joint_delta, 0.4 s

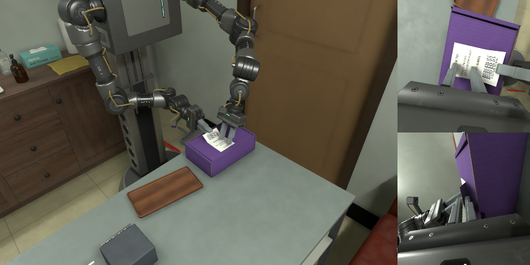R joints 5 -2 -65 84 67 -14 93, 501 -25 880, 98 -5 -20, -20 1 -98, 9. L joints 69 4 -89 57 -62 -3 45, 578 -8 875, 0 -34 -94, -100 5 -2, 30. Torso joints 848. Base. Camera 1193 -676 1609, -60 52 -61, 68 73 -5

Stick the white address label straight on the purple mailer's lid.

R423503480607538537405540 L501501501502499500501499
